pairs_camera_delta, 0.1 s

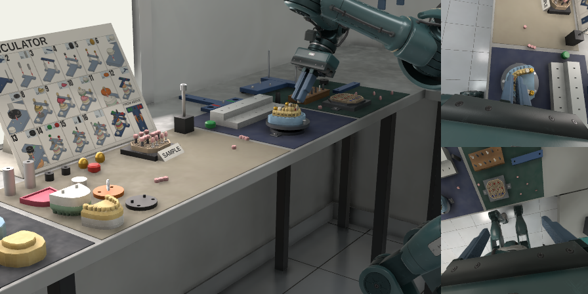R 473 -400 2036, 0 95 31, 61 -25 75, 110. L 197 -127 1842, -43 90 -10, -68 -25 69, 7. Base. Camera 553, 0 -95 -31

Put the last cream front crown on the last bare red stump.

R: position x=+0 y=+0 z=+0 | L: position x=-2 y=+1 z=-1 rotation rx=-0.2 ry=+0.4 rz=-0.2 grip=+1
